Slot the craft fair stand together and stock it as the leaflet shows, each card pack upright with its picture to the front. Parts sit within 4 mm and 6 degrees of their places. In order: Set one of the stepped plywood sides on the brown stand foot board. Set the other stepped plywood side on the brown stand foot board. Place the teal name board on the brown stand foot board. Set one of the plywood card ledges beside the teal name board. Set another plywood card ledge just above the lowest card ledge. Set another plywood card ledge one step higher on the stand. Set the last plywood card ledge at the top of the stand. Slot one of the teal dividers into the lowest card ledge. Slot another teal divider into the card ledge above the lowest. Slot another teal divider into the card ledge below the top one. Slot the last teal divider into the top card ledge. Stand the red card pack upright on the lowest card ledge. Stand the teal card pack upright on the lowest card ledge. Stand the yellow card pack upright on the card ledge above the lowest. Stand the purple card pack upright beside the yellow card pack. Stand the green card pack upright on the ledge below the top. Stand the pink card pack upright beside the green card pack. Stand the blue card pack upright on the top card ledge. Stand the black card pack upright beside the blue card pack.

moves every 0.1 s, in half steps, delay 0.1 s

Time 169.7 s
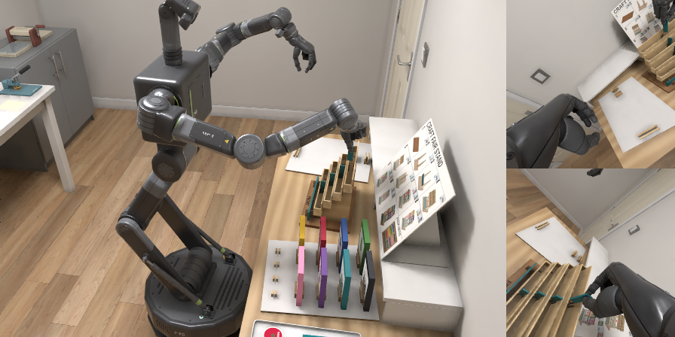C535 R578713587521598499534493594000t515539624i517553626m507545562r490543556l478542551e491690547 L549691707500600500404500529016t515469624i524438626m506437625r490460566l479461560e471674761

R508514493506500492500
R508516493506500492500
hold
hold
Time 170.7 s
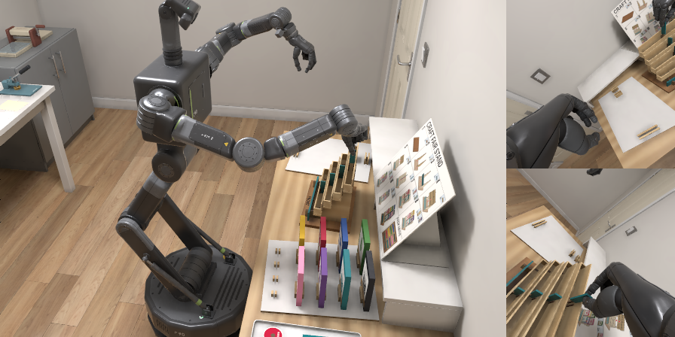C535 R580716587525597502534489594000t515539624i517553626m507545562r490543556l478542551e490693546 L549691707500600499404500529016t515469624i524438626m506437625r490460566l479461560e471674761

R498502499
R498506499
R498510499
R497508498
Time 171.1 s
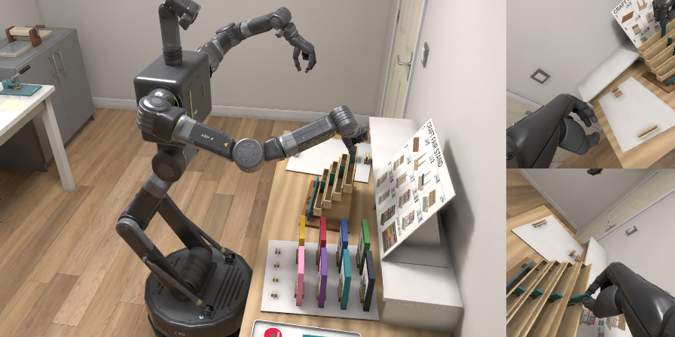C535 R580717586525597502534489594000t515539624i517553626m507545562r490543556l478542551e490693546 L549691707500600500404500529016t515469624i524438626m506437625r490460566l479461560e471674761

R497506498
hold
hold
hold
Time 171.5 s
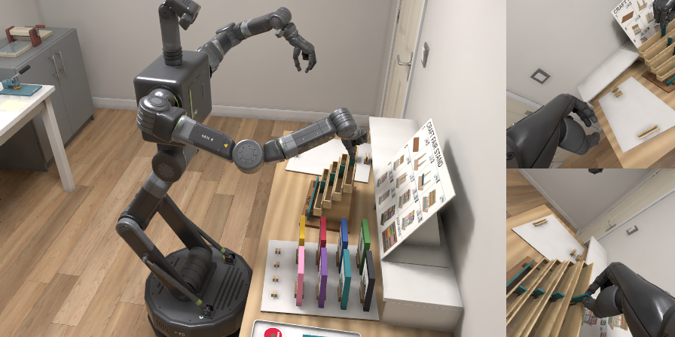C535 R580719586525597502534489594000t515539624i517553626m507545562r490543556l478542551e490694546 L549691707500600500404500529016t515469624i524438626m506437625r490460566l479461560e471674761

R497504500
R497510500
R497516498
R497516498
R497516498
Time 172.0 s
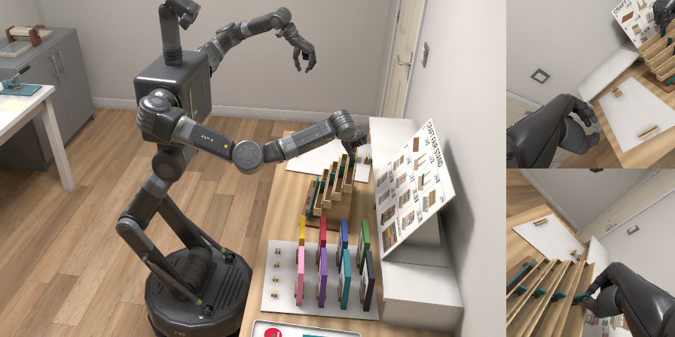C535 R580721586525597502534489594000t515539624i517553626m507545562r490543556l478542551e490695546 L549691707500600500404500529016t515469624i524438626m506437625r490460566l479461560e471674761

R497514498
hold
hold
hold
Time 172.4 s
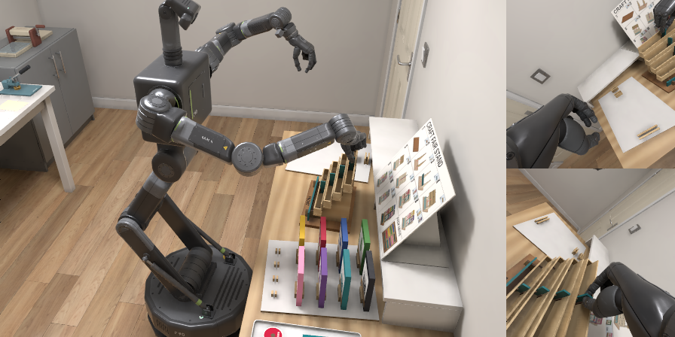C535 R580723586525597502534489594000t515539624i517553626m507545562r490543556l478542551e489696546 L549691707500600500404500529016t515469624i524438626m506437625r490460566l479461560e471674761

R498500499t502505498i501494498
Rt500499500i500499500
Ri500501500
Rt500498500i500502500
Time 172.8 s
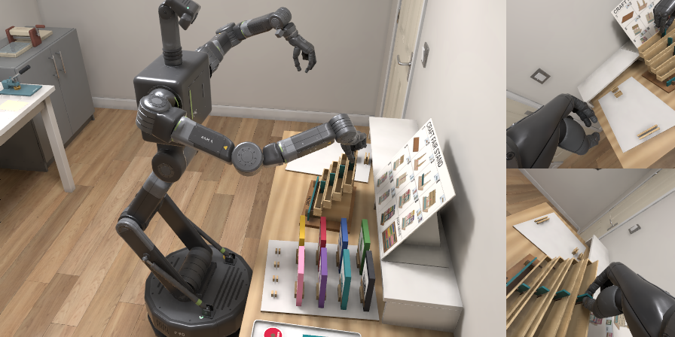C535 R580723586525597502534489594000t515538624i517553626m507545562r490543556l478542551e489696546 L549691707500600500404500529016t515469624i524438626m506437625r490460566l479461560e471674761

Rt500498500
Rt500497500i499503500
Rt500494500i499508500m500499504r500498504l501498502
Rt500496500i499507500r500499504l500499503
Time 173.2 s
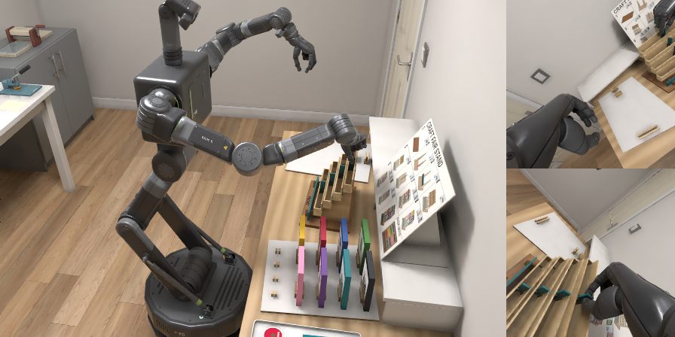C535 R580724586525597502534489594000t515536624i516555626m507545562r490543556l478542551e489697546 L549691707500600500404500529016t515469624i524438626m506437625r490460566l479461560e471674761

Rm500499508r500498507l501498506
Rm500500504l500499504
Rr500500504
Rm500500502r500500502l500500502
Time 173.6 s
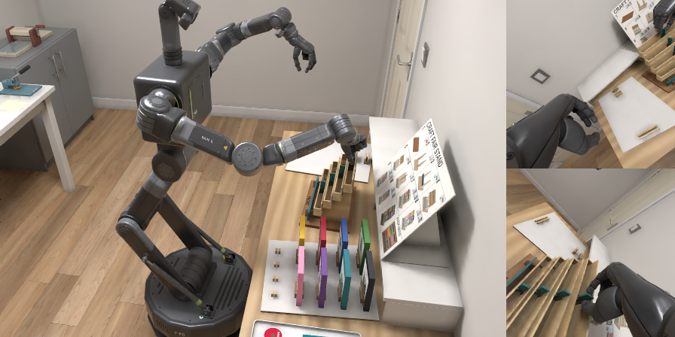C535 R580724586525597502534489594006t515532624i516562626m507544569r490541562l479540556e489697546 L549691707500600500404500529016t515469624i524438626m506437625r490460566l479461560e471674761

Rr500500502
hold
Rm500500502r500500502l500500501
Rm500500502r500499501
hold
R496494499m499500502l501499501
R496478499
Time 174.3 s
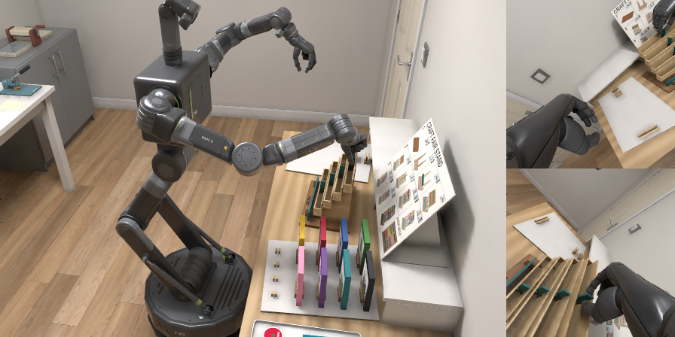C535 R580724586525597502534489594006t515531624i516562626m507543573r490540566l478540559e489696546 L549691707500600500404500529016t515469624i524438626m506437625r490460566l479461560e471674761

R497460498
R498448499
R497450500
R497466500
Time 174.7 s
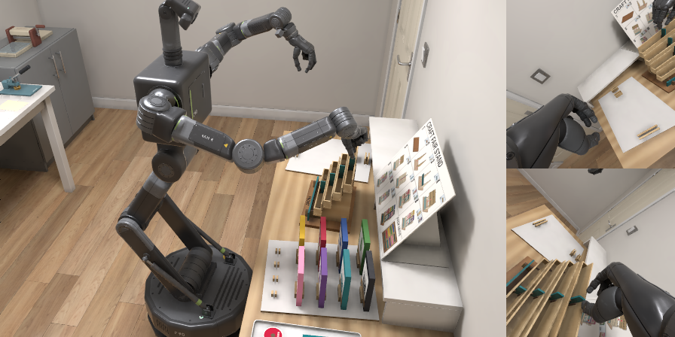C535 R580716586526597502534489594006t515531624i516562626m506543574r490540566l479539559e490694546 L549691707500600500404500529016t515469624i524438626m506437625r490460566l479461560e471674761

hold
hold
hold
Rt500499500i500502500m500500501
Rt500490502i500513502m500501512
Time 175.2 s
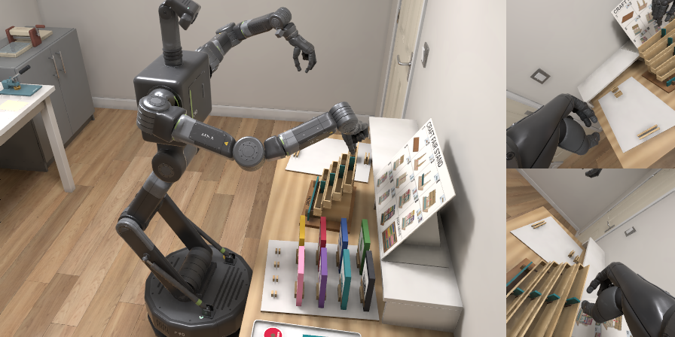C535 R580714586525597502534489594006t515531624i516562626m506543574r490540566l479539559e491692546 L549691707500600500404500529016t515469624i524438626m506437625r490460566l479461560e471674761

Rt500474503i501526502m499513534
Rt500463500i504535499m498544547
Rt500466496i506528497m500558537
Ri506519497m501545517
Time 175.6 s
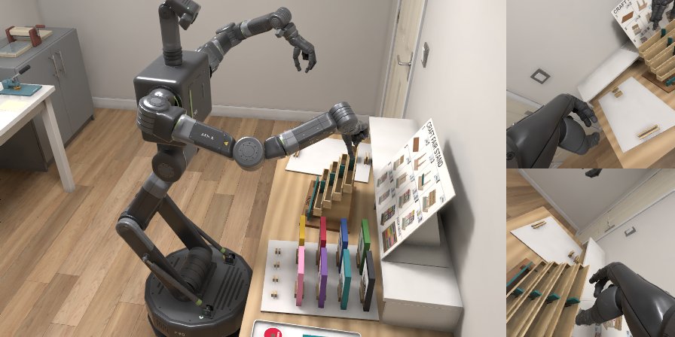C535 R580714586525597502534489594063t515502627i518593627m504568618r490540566l479539559e491692546 L549691707500600500404500529016t515469624i524438626m506437625r490460566l479461560e471674761

Ri505509498m502525502
Rm501510499
Rm501506500
hold
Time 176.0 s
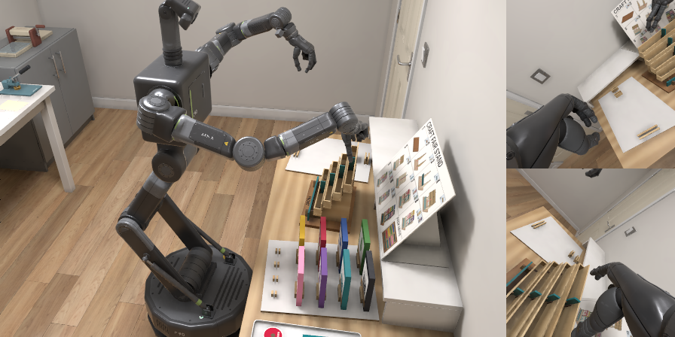C535 R580714586525597502534489594096t515488623i524606624m506605625r490540566l479539559e491692546 L549691707500600500404500529016t515469624i524438626m506437625r490460566l479461560e471674761

R497494498t500508502i500498501m500497500
R496478495500502500500t500513502i500492501m500490500
R493460490500506500500t500516501i500489501m500489500e500480487
R480462463500522503500t500512500i500488500m500488500e485490459
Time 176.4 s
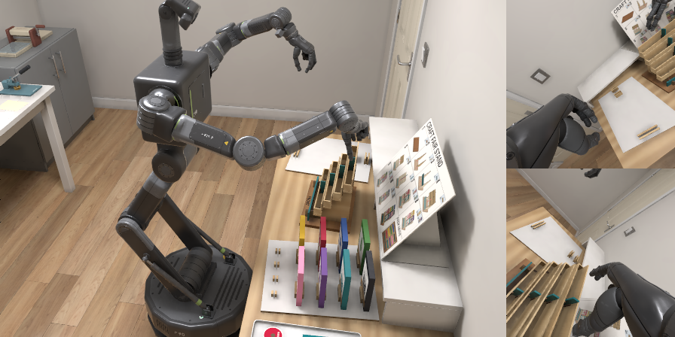C535 R580711586525597502534489593088t515497625i524600626m506600625r490540566l479539559e491691546 L549691707500600500404500529016t515469624i524438626m506437625r490460566l479461560e471674761

R464480431500540507500t500510500i500489500m500488500
R454502408502552511500t500512500i500488500m500488500
R450516406503554510500t500515500i500488500m500488500
R449526400504558511500t500513500i500488500m500488500
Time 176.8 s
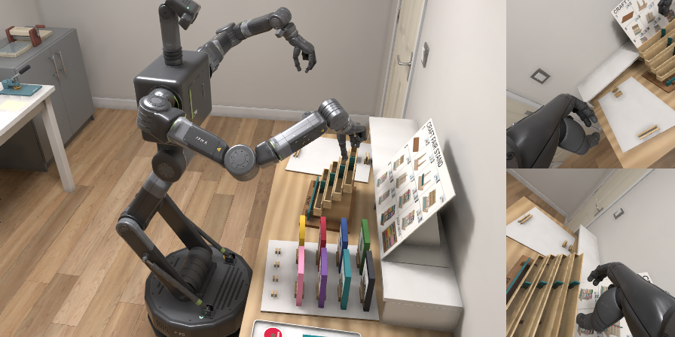C535 R573709573520598496559492581058t515512625i524585625m506585625r490540566l479539559e485692535 L549691706500600499404500529016t515469624i524438626m506437625r490460566l479461560e471673761

R449532395504562511500t500510500i500488500m500488500
R447532391506564512500t500503500
R445534389507566510500t500503499i500498499m500498499
R445532389508564509500t500499500i500498500m500498500
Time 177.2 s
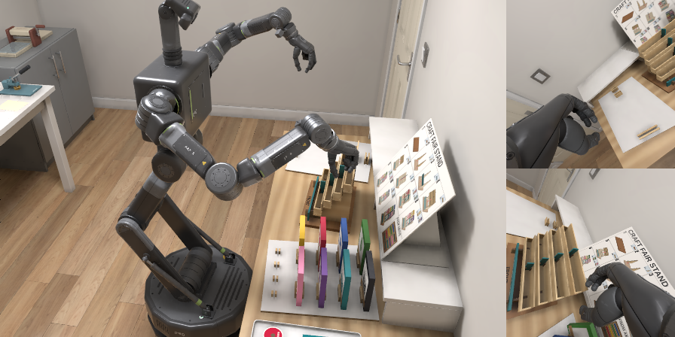C535 R563715551510599492587495549034t515522625i524572625m506572625r490540566l479539559e472699521 L549691707500600499404500529016t515469624i524438626m506437625r490460566l479461560e471674761

R447532391510562507500i500499500m500499500
R451532399510558507500t500503500i500497500m500497500r500501499l500500499
R455536407508552506500t500501500i500499500m500499500r500501500l500501500
R461548421508544506500t500502500m500499500
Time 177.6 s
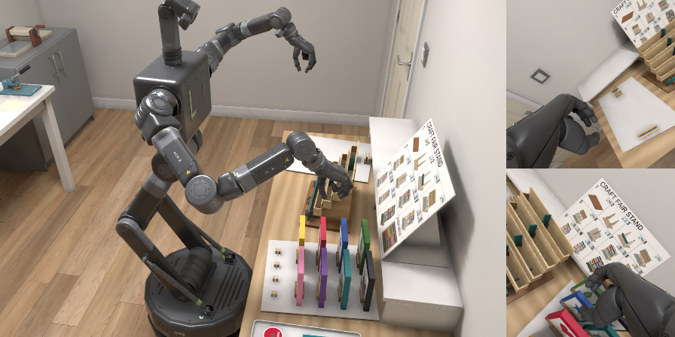C535 R553722531503600496600497508032t515523624i524570625m506571625r490540566l479539559e459703512 L548691706500600499404500529016t515469624i524438626m506437625r490460566l479461560e470674761

R467562433506538505500t501506499i500497500m500497499r500500499l500500499
R478568459503524502500t500501500i499500500m500499500r500499500l500499500
R490560480t500504499i500498499m500498499
R498538496t500498500i500499500m500500501r500500501l500500501
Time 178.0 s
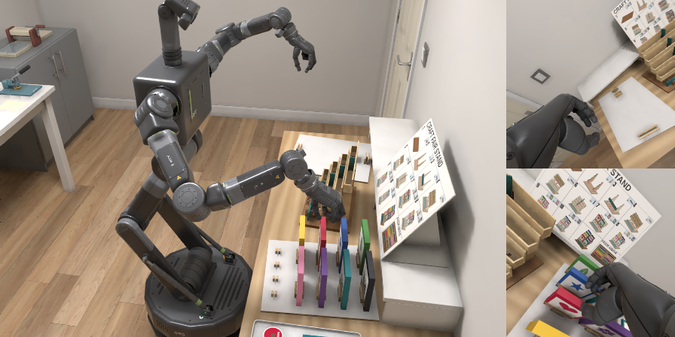C535 R547734519500600500599500486027t515527624i523569625m506569625r490540565l479539559e450707509 L548691706500600500404500529016t515469624i524438626m506437625r490460566l479461560e470674761

R500516500
hold
hold
hold
hold
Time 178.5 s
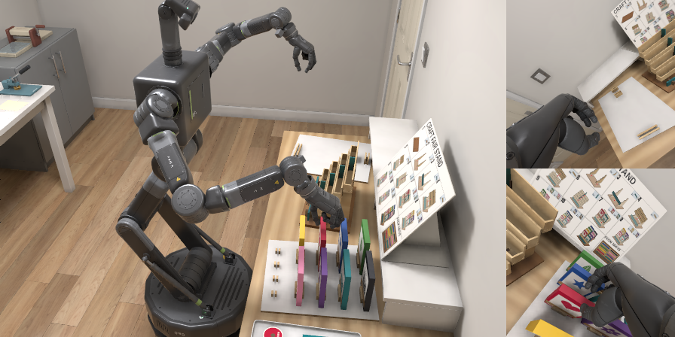C535 R548738519500600499599500486028t515525624i524568625m506569626r490540566l478539560e449709509 L548691707500600500404500529016t515469624i524438626m506437625r490460566l479461560e470674761

hold
R500498500
hold
R500500500
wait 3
R497510500
R497522500503498500500
R497530500
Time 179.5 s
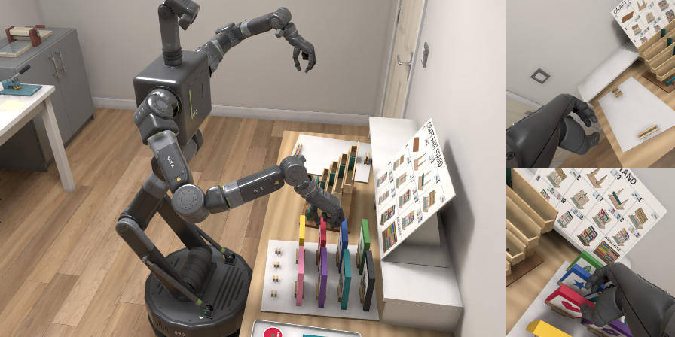C535 R548738520500600499599500486028t515525624i524568625m506569626r490540566l478539560e449709510 L548691707500600500404500529016t515469624i524438626m506437625r490460566l479461560e470674761

R496530499
R497530498
R498526499
R498516499e498500499
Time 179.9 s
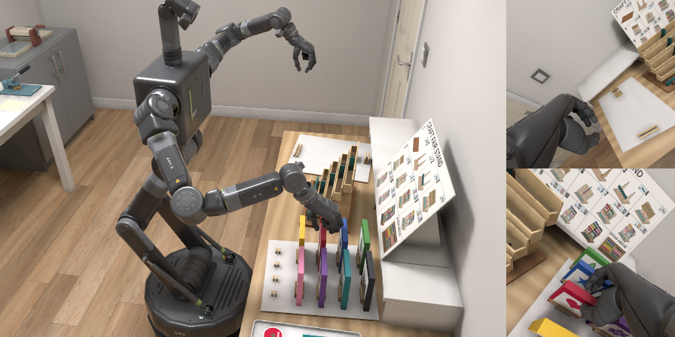C535 R547744520500600500599500487028t515525624i524568625m506569626r490540566l478539560e447711510 L548691707500600500404500529016t515469624i524438626m506437625r490460566l479461560e470674761

hold
hold
Rt500501500i500498500m500497499
Rt500503500i500496500m500494499
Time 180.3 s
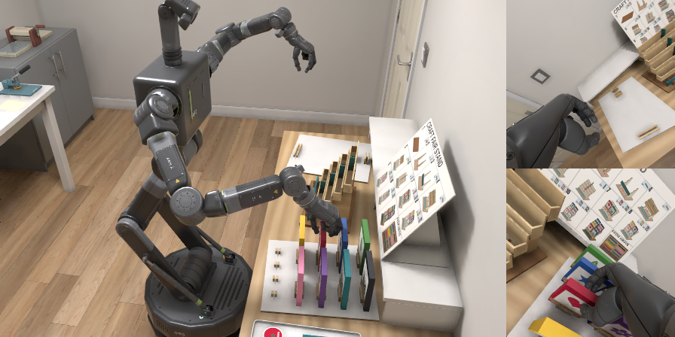C535 R547747520500600500599500487028t515525624i524568625m506569626r490540566l478539560e447712510 L548691707500600500404500529016t515469624i524438626m506437625r490460566l479461560e470674761

Ri500496500m500495500
Rt500503500i500496500m500496500
Rt500503500i500496500m500496500
Ri500496500m500495500
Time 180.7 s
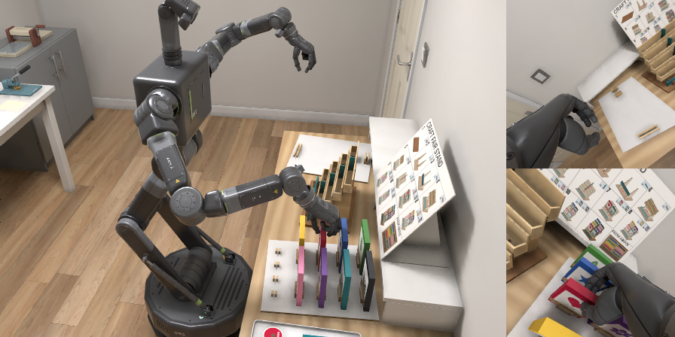C535 R547747520500600500599500487019t516529624i524563625m506563625r490540566l478539560e447712510 L548691707500600500404500529016t515469624i524438626m506437625r490460566l479461560e470674761

Rt499503500i500495500
Rt499503500i500495500m500495500
Rt500499500i500495500m500499500
Rt500503499i500499499m500499499
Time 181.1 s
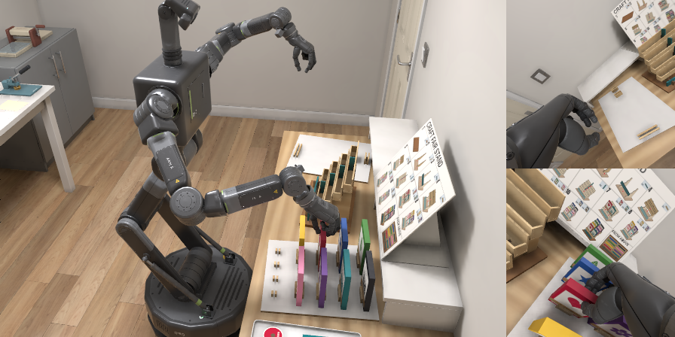C535 R547747520500600500599500487013t515530624i524558626m506558626r490540566l478539560e447712510 L548691707500600500404500529016t515469624i524438626m506437625r490460566l479461560e470674761

Rt501511497i499497498m500496498r500500498l501500498
Rt502519494i498494497m499493496r500500497
Rt502519494i498492497m499492496l501500497
Rt501517495m499491496r500500497
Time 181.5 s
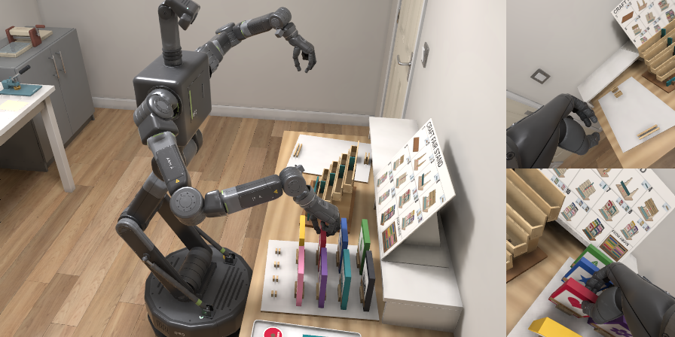C535 R547747520500600500599500487011t515532624i523558625m506558625r490540564l479539558e447712510 L548691707500600500404500529016t515469624i524438626m506437625r490460566l479461560e470674761

Rr500500497l501500497
Rr500500497
Rr500500497l500500498
Rr500500497l500500498
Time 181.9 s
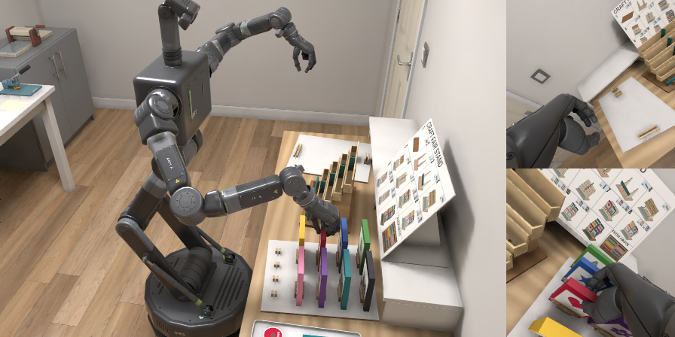C535 R547747520500600500599500487011t515532624i523558625m506558625r491540561l480539555e447712510 L548691707500600500404500529016t515469624i524438626m506437625r490460566l479461560e470674761

R500490500
R500472500r500501498l500501498
R500448500
R498428499
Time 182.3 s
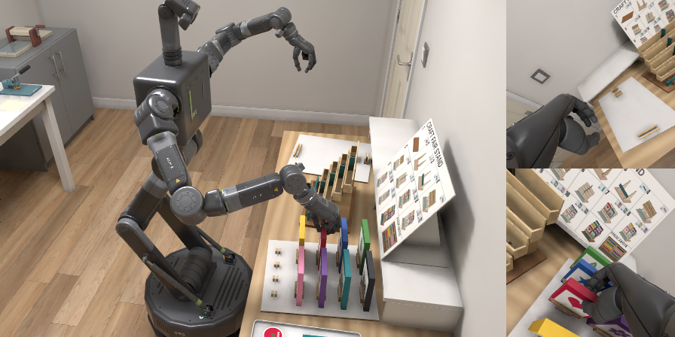C535 R548744520500600500599500487011t515532624i523558625m506558625r491540558l479540552e447711510 L549691706500600500404500529016t515469624i524438626m506437625r490460566l479461560e470674761

R498406499r499501499l500501499
R498386499
R499376504
R501380516r500501499l500501499
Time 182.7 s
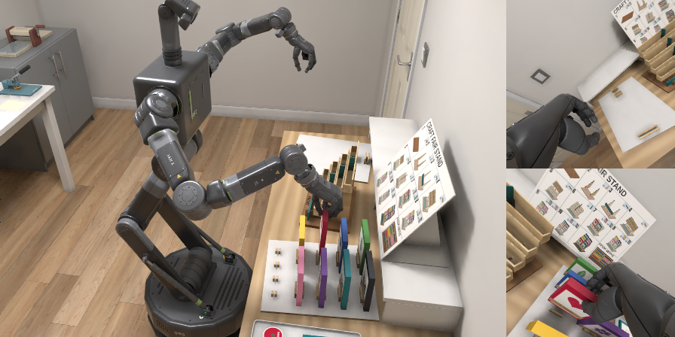C535 R548725520500600500599500487011t515532624i523558625m506558625r490541557l478541551e450705508 L548691706500600500404500529016t515469624i524438626m506437625r490460566l479461560e470674761

R504404538500502500500
R511424566500504500500
R515450591500504500500
R518468603500506500500
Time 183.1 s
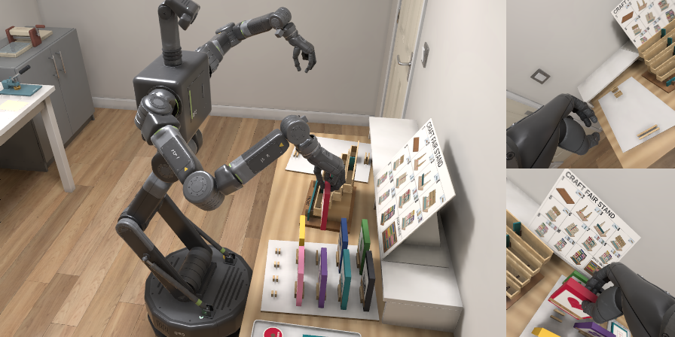C535 R549707529501600500599499485011t515532624i523558625m506558625r490542556l478542551e459697510 L548691706500600500404500529016t515469624i524438626m506437625r490460566l479461560e471674761

R521480613500506500500
R522484621500506500500e563488549
R522486628500506500500e568488560
R522484628498506499500e567486567
